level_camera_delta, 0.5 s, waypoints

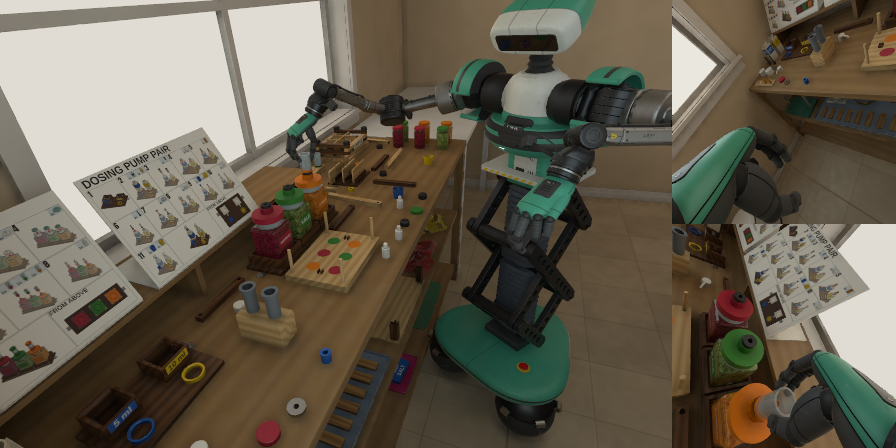R -149 427 1244, 0 100 4, -93 2 -37, 29, tips 15 22 125, 24 66 125, 6 66 125, -10 43 56, -22 42 51. L 348 464 694, 1 100 1, 85 -1 52, 38, tips 15 -20 125, 24 -73 125, 7 -73 126, -10 -40 66, -21 -39 60. Base. Camera 670, -5 48 87, 99 10 0

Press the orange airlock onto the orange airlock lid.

R500500500500500500513t500493500i500509500m500510500r500499501l500499502 L501500500500500500501t500500500i500500500m500500500r500500500l500500500 B500500500
